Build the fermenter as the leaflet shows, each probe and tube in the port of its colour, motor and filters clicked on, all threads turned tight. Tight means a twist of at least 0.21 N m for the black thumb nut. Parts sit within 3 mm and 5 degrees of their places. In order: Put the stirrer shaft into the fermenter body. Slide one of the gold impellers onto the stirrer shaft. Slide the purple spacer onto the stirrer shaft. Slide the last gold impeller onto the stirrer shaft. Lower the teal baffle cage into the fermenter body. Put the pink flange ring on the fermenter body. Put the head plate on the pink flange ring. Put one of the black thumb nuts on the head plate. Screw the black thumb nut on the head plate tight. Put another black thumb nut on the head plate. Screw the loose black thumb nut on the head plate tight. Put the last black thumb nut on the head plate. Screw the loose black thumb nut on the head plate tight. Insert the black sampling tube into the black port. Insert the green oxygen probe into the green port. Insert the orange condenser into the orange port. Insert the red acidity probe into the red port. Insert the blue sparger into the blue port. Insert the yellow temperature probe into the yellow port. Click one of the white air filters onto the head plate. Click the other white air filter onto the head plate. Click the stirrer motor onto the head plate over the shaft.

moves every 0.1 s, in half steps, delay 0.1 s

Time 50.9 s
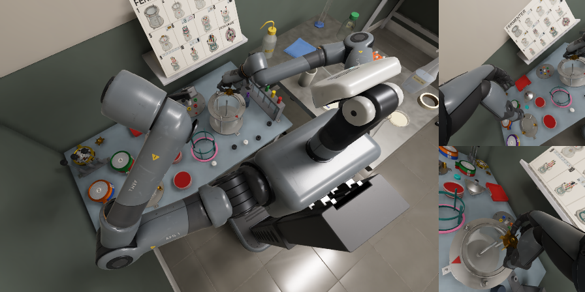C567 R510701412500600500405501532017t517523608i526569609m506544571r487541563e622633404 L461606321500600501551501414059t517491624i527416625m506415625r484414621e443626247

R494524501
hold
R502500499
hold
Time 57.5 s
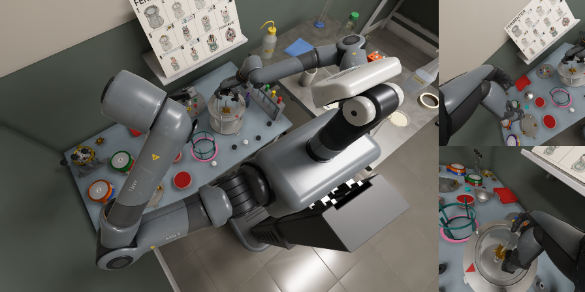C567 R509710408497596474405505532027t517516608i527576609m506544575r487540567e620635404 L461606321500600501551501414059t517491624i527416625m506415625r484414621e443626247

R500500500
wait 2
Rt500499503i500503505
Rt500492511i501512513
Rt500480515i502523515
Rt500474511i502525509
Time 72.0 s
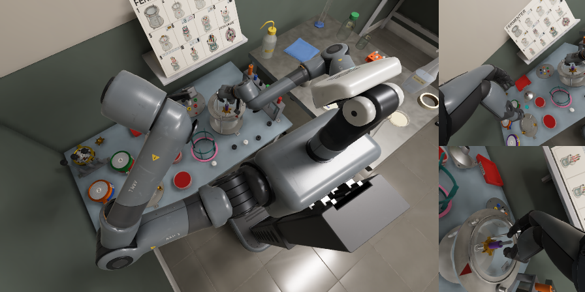C567 R510712407513595527411499546012t516527623i525566625m506544578r487540567e611644404 L461606321500600501551501414059t517491624i527416625m506415625r484414621e443626247

hold
hold
Rt500499500i500501500
Rt500494501i501507502
Rt500482502i502520503
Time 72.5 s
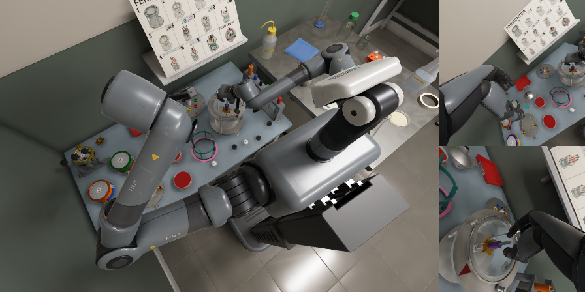C567 R510712407513595527411499546012t516526624i525567625m506544575r487540567e611644404 L461606321500600501551501414059t517491624i527416625m506415625r484414621e443626247

Rt500470501i503531501
Rt500467498i503531497
Rt501476496
Ri501509497
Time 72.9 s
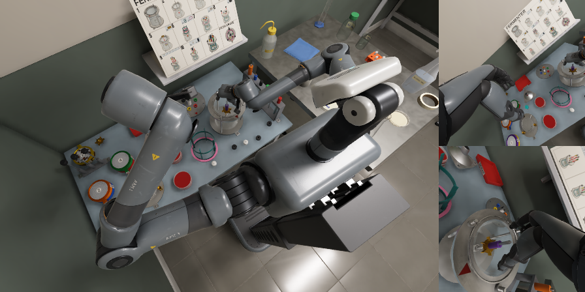C567 R510712407513595527411499546060t516495624i528599626m506544575r487540567e611644404 L461606321500600501551501414059t517491624i527416625m506415625r484414621e443626247

hold
hold
hold
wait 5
Re510536489
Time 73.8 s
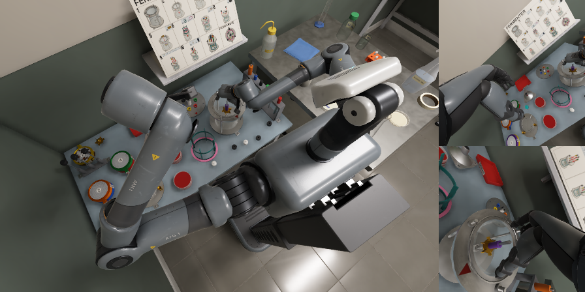C567 R510712407513595527411499546069t517487622i529601625m506544575r487540567e611644404 L461606321500600501551501414059t517491624i527416625m506415625r484414621e443626247

Re517568478
Re516576472
R501498502e513574467
Re510576462
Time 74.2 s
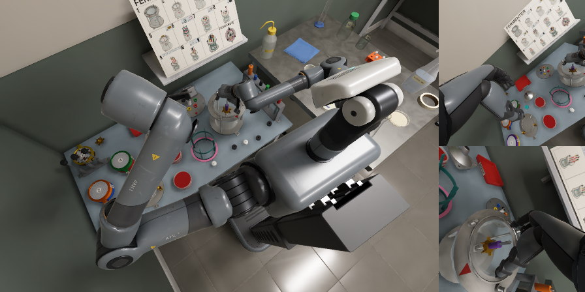C567 R509712407513596526411499546069t517487622i529601625m506544575r487540567e613655400 L461606321500600501551501414059t517491624i527416625m506415625r484414621e443626247

R501500502502500499500e504576456
Re499574452
Re496572446
Re492564447
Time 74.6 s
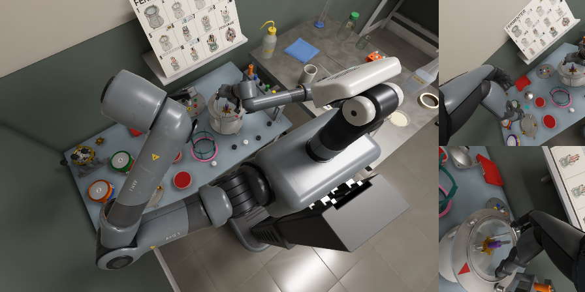C567 R510711407514595527411500546069t517487622i529601625m506544575r487540567e615671391 L461606321500600501551501414059t517491624i527416625m506415625r484414621e443626247

R503500501
hold
hold
hold
hold
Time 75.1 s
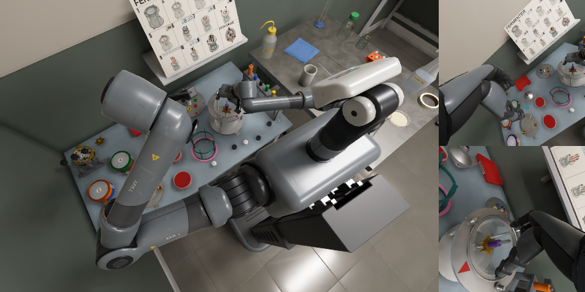C567 R510711407514595527411500546069t517487622i529601625m506544575r487540567e614680384 L461606321500600501551501414059t517491624i527416625m506415625r484414621e443626247

R499500498
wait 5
R500500500
hold
hold
R521490511498500501500t500510502i500498500
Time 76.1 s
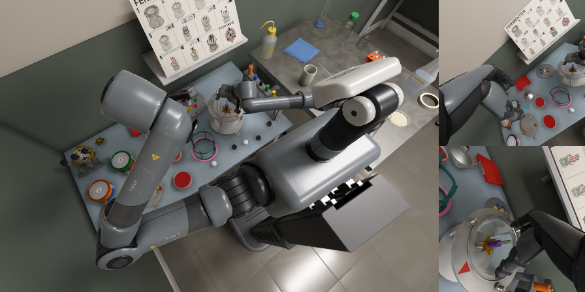C567 R510712407514595527411500546069t517487622i529601625m506544575r487540567e614679384 L461606321500600501551501414059t517491624i527416625m506415625r484414621e443626247

R543478521497500502500t499516502i499493500
R565470531495500503500t500517497i499490500
R583464537493500504500t500512494i499492499
R591462539490500503500t500511487i499492494
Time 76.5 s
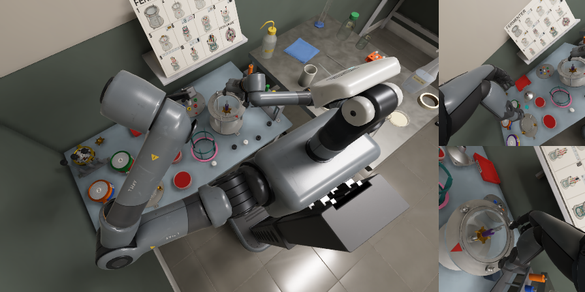C567 R520707412512596524411499546048t517504622i528592626m506544575r487540567e622677384 L461607321500600501551501414059t517491624i527416625m506415625r484414621e443626247

R593462538490500503500t500508489i499490488
R591464536490500503500t500504493i500489484
R596466536492500502500t500502498i500496494
R598468535493500504500t500505498i500499502m500500498r500500499
